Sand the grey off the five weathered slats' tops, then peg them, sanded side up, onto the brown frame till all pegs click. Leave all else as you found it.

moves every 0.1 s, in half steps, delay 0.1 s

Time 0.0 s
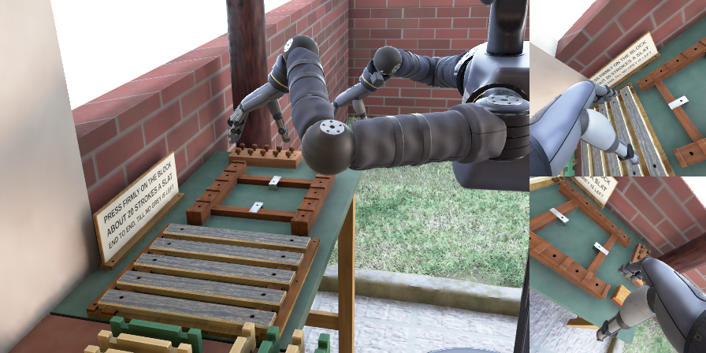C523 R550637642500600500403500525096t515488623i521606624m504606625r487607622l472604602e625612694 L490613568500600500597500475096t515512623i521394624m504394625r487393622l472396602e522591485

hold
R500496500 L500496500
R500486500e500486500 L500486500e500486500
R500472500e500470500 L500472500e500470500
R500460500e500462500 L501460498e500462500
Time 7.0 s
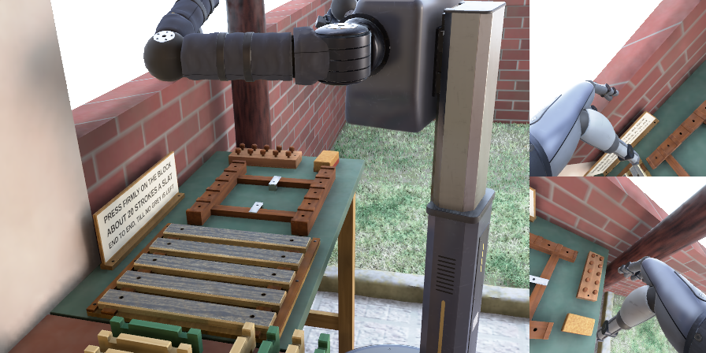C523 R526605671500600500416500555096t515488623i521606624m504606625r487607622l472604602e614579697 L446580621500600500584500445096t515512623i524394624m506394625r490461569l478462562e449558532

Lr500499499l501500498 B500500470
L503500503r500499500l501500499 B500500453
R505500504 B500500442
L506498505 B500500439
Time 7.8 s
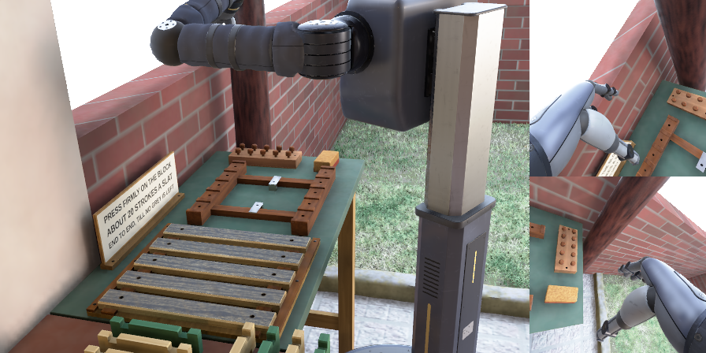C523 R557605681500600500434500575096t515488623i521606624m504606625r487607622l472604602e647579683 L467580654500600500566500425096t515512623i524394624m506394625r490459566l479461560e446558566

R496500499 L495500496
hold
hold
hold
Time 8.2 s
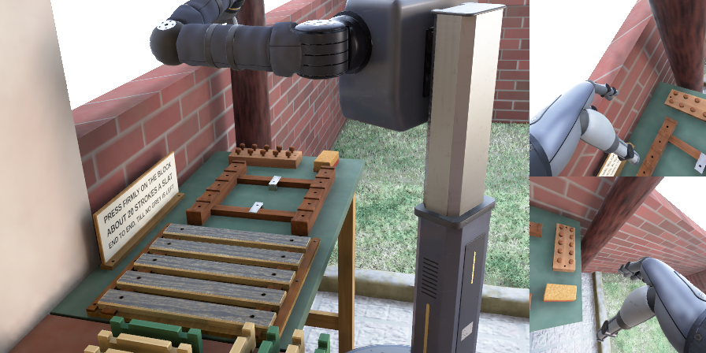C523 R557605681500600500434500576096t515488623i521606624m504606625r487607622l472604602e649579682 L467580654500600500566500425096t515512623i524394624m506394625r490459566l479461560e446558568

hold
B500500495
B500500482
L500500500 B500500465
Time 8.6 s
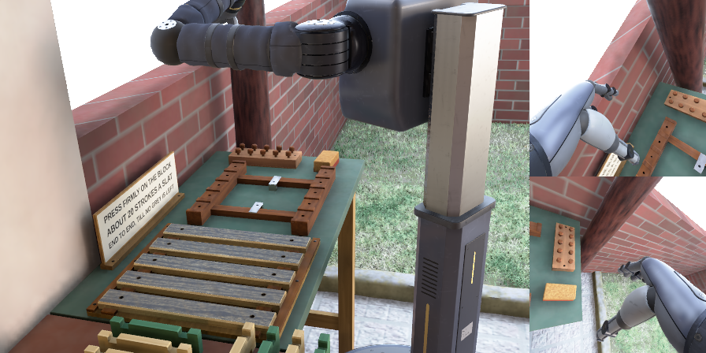C523 R559605681500600500435500576096t515488623i521606624m504606625r487607622l472604602e650579682 L468580655500600500565500424096t515512623i524394624m506394625r490459566l479461560e446558569

R504500501 B500500450
L507498504 B500500441
B500500439
B500500445
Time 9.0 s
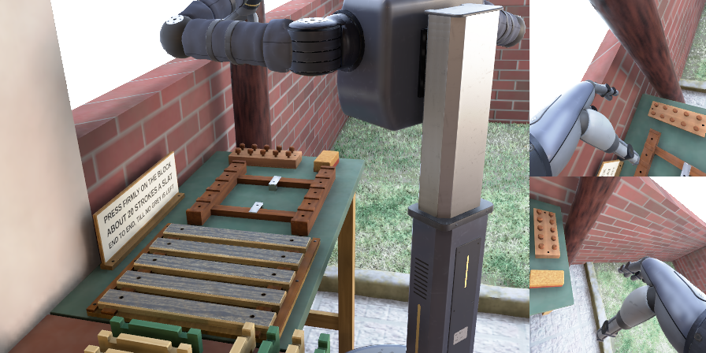C523 R578605683500600500448500585096t515488623i521606624m504606625r487607622l472604602e666579670 L484580672500600500552500415096t515512623i524394624m506394625r490459566l479461560e448558587

B500500456
B500500472
B500500489
R496500499 L496500499
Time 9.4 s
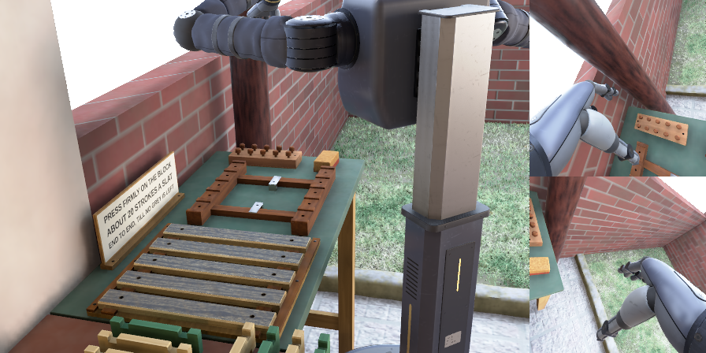C523 R592605682500600500458500591096t515488623i521606624m504606625r487607622l472604602e680579657 L498580682500600500542500409096t515512623i524394624m506394625r490459566l479461560e453558605

hold
hold
hold
L501500498
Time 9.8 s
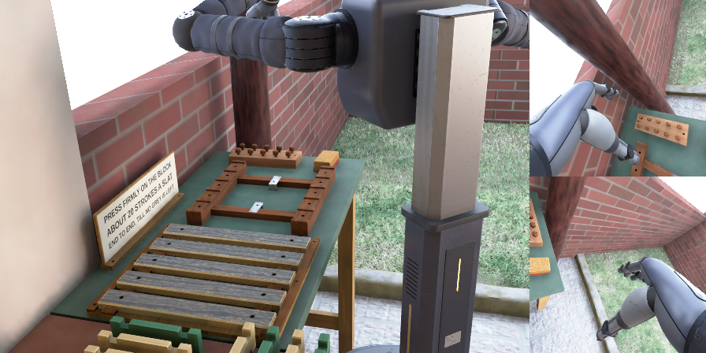C523 R591605682500600500458500591096t515488623i521606624m504606625r487607622l472604602e680579657 L497580681500600500542500409096t515512623i524394624m506394625r490459566l479461560e453558605

hold
hold
L501504498500498500500t500499500i500502500m500501500
L513520498500492500500t500491501i500512501m500509500
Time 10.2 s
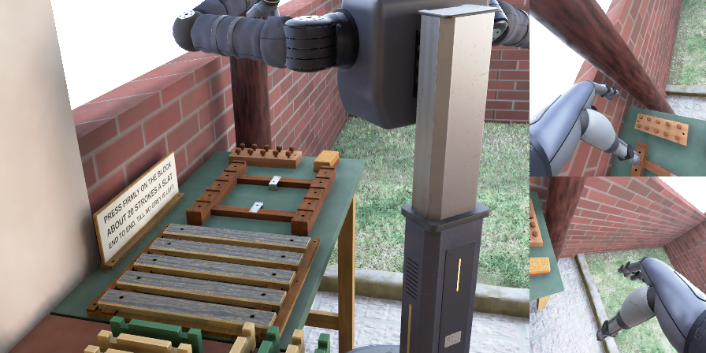C523 R591605682500600500458500591096t515488623i521606624m504606625r487607622l472604602e680579657 L497580681500600500542500409096t515512623i524394624m506394625r490459566l479461560e453558605

L525538495500484500500t500488501i500515501m500512500
L539560495500478500500t500486501i500507501m500512500
L549576492500476500500t500494500i500505500m500505500
L553584491500476500500t500499500m500505500
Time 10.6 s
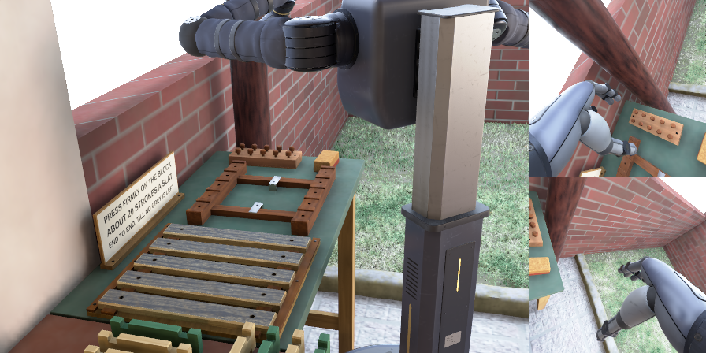C523 R591605682500600500458500591096t515488623i521606624m504606625r487607622l472604602e680579657 L504591680500600500554500416077t515499624i524407626m506406625r490459566l479461560e455562608

L556588491500474500500t500499500e539528537
L557590489500472500500t500492501i499503501m500506500r500500499l500500499e541510538
L557590489500472500500t500498500i499500500m500501500r500501500l499500500e548500542
L556590491500472500500i500499500l499500500e551498542
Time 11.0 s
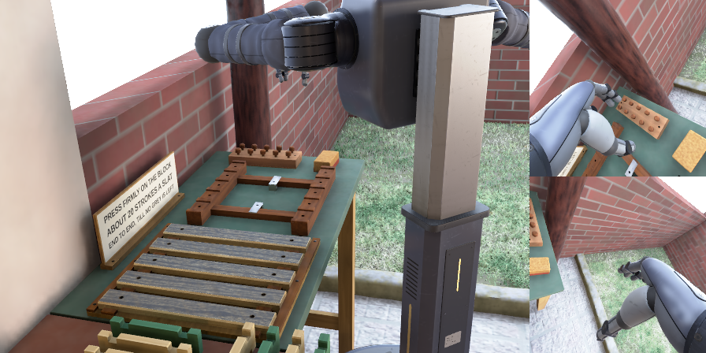C523 R591605682500600500458500591096t515488623i521606624m504606625r487607622l472604602e680579657 L516611678500600500570500428069t515495625i524411626m506411625r490459566l479461559e464568616

L555588492500472500500l500500501e558520540
L553590491500472500500l501500500e563548534
L552592489500472500500e563562526
L548594491500474500500e559562517
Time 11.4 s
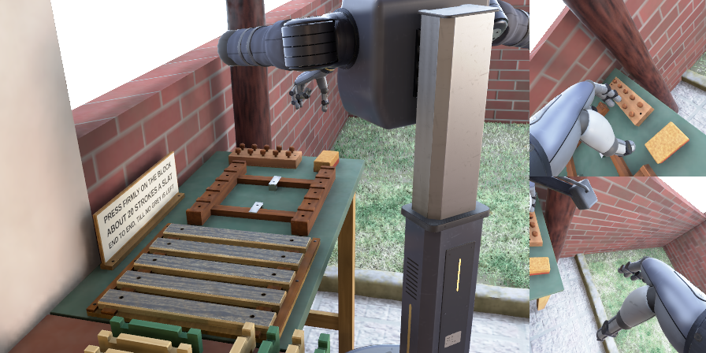C523 R591605682500600500458500591096t515488623i521606624m504606625r487607622l472604602e680579657 L528631676500600500584500445072t515497624i524410626m506410625r490460566l479461560e476573625

L541596493500478500500
L529592494500482500500
L517586496501486498500
L507570498
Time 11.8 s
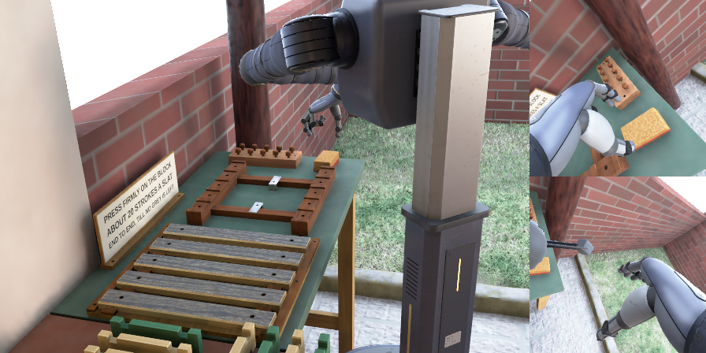C523 R592605682500600500458500591096t515488623i521606624m504606625r487607622l472604602e680579657 L536652674500600500591500459072t515497624i524410626m506410625r490460566l479461560e489587627

L501550498e511520496
L498526499
hold
hold
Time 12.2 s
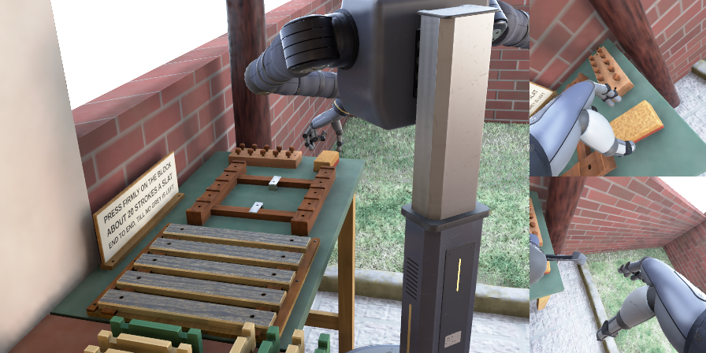C523 R591605682500600500458500591096t515488623i521606624m504606625r487607622l472604602e680580657 L537661674500600500592500461072t515497624i524410626m506410625r490460566l479461560e493593626

hold
L504512501500498500500
L507526501e517526493
L506532500e513538485
L503530500e510538482
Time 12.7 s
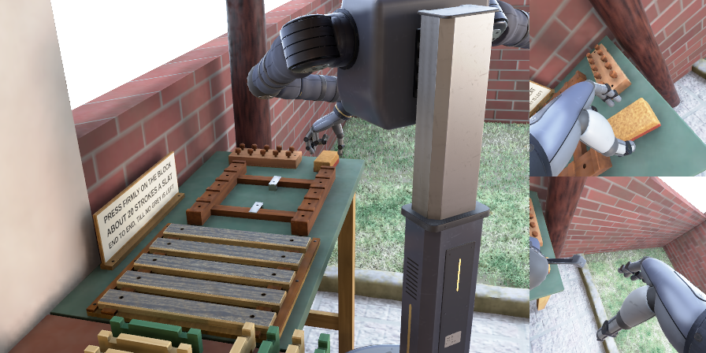C523 R591605682500600500458500591096t515488623i521606624m504606625r487607622l472604602e680579657 L538665674500600500592500462072t515497624i524410626m506410625r490460566l479461560e494595626

L500526500e509532484
L498522499t500496500i500503500m500504500e508524488
L500516500t500495500i500504500m500505500e505518491
L501510498t500495500i500504500e505516491
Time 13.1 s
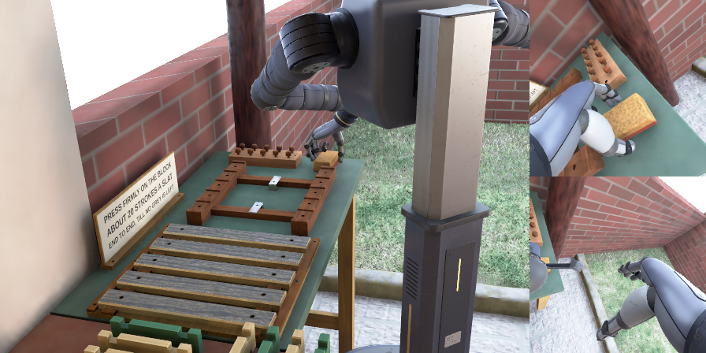C523 R591605682500600500458500591096t515488623i521606624m504606625r487607622l472604602e680579657 L538671674500600500592500462069t515495624i524411626m506412625r490460566l479461560e496602622

Lt500495500i500504500m500505500
Lt500496500i500504500m500505500
Lt500496500i500504500m501505500
Lt500496500i500505500m501505500
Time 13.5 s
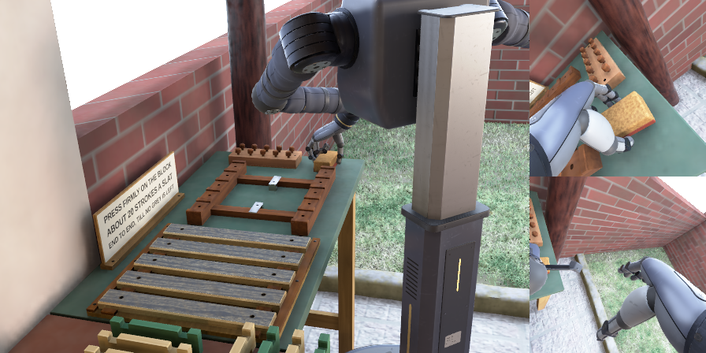C523 R591605682500600500458500591096t515488623i521606624m504606625r487607622l472604602e680579657 L538671674500600500592500462058t515489624i524416626m506418625r490460566l479461560e497604621

Lt500496500i500505500m500505500
Lt500496500i500505500m500502500
Lt500501500i500505500m500499500
Lt500493499i500503499m500504499
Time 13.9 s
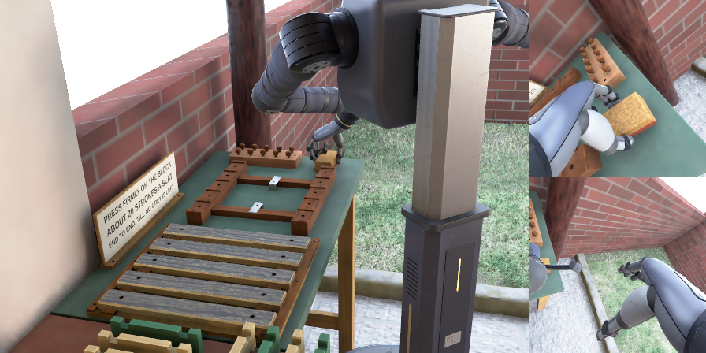C523 R591605682500600500458500591096t515488623i521606624m504606625r487607622l472604602e680579657 L538671674500600500592500462052t515488624i524421626m506421626r490460566l479461560e496604621

L500494500t501476496i499511498m499512497r500500498l500499498
L500486500t503460489i498518496m499519494r500500497l500500497
L500470500t504456486i498521495m499521493l501500497
L500456500t504456486i498523495m500523493r500500497l501500497
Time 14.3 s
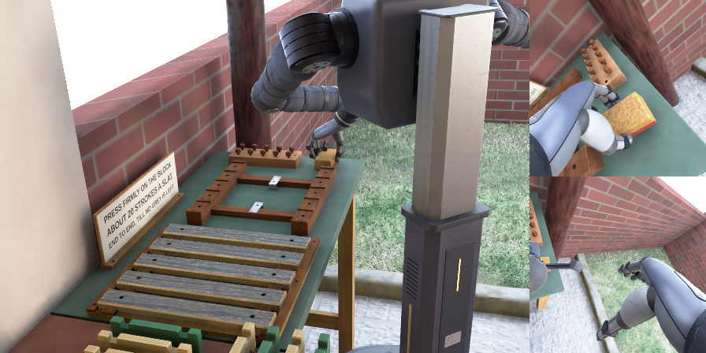C523 R591605682500600500458500591096t515488623i521606624m504606625r487607622l472604602e680579657 L538669674500600500592500462048t515485624i524422625m506422625r490460564l479461557e496604621

L498444499r500500497
L500438500r500500497l500500498
L500446500t504456485r500500497l500500498
L500460500e494480510
